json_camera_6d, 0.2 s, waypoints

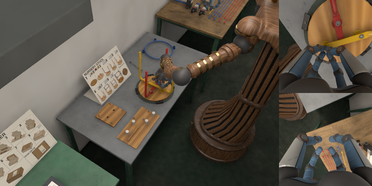R 647 -784 2269, -1 66 75, 13 -75 65, 40, tips 0 -30 179, 30 0 179, 0 30 179, -29 0 178. L 191 -61 2039, 0 66 75, -99 -10 8, 4, tips 0 12 179, 16 0 181, 0 -12 179, -17 0 181. Base. Camera 1579, 1 -66 -75
{"right": {"position": [0.647, -0.784, 2.269], "rotation": [-0.992, -0.101, 0.080, 0.129, -0.745, 0.654], "gripper": 0.040, "thumb": [0.000, -0.030, 0.179], "index": [0.030, 0.000, 0.179], "middle": [0.000, 0.030, 0.179], "ring": [-0.029, 0.000, 0.178]}, "left": {"position": [0.191, -0.061, 2.039], "rotation": [-0.127, 0.747, -0.653, -0.992, -0.097, 0.082], "gripper": 0.004, "thumb": [0.000, 0.012, 0.179], "index": [0.016, 0.000, 0.181], "middle": [0.000, -0.012, 0.179], "ring": [-0.017, 0.000, 0.181]}, "base": [0.000, 0.000, 0.000]}

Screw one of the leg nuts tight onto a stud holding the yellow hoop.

{"right": {"position": [0.647, -0.784, 2.269], "rotation": [-0.992, -0.101, 0.080, 0.129, -0.745, 0.654], "gripper": 0.040, "thumb": [0.000, -0.030, 0.179], "index": [0.030, 0.000, 0.179], "middle": [0.000, 0.030, 0.178], "ring": [-0.029, 0.000, 0.178]}, "left": {"position": [0.190, -0.057, 2.041], "rotation": [-0.127, 0.747, -0.653, -0.992, -0.097, 0.081], "gripper": 0.005, "thumb": [0.000, 0.012, 0.179], "index": [0.012, 0.000, 0.179], "middle": [0.000, -0.012, 0.178], "ring": [-0.012, 0.000, 0.179]}, "base": [0.000, 0.000, 0.000]}
